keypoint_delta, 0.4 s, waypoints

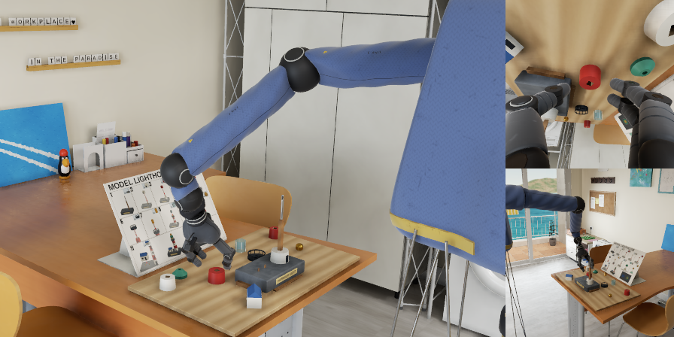R -89 745 1694, 23 87 43, -89 1 46, 68, tips 0 -46 176, 15 45 178, -15 44 178. Base. Camera 834, 1 26 96, 100 -4 0

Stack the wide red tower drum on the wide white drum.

R503506505496500502504499498t500502500i500498500m500500500 B500500500
